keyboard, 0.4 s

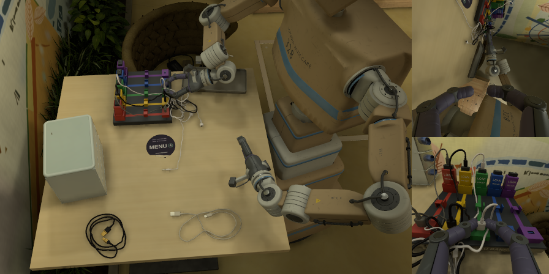R -134 1069 962, -93 36 -1, -4 -7 100, 8, tips 0 -11 144, 0 14 146. L 122 974 651, -27 29 92, -33 -92 19, 19, tips 0 18 130, 0 -17 131. Base. Camera 1124, 1 82 57, 100 -1 0

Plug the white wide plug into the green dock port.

R> f3 x8 index 0 -1 -1 L> x1
